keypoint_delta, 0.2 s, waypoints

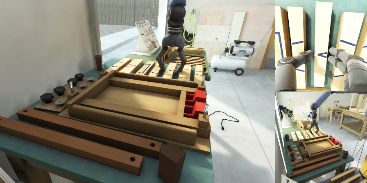R 174 281 791, 0 100 0, 95 0 -32, 49, tips 0 -37 177, 15 35 178, -15 35 178. Base. Camera 310, 0 46 89, 100 -1 0

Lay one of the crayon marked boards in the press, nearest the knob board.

R502500500516500494481500505t500512500i500489500m500488500 B500500499
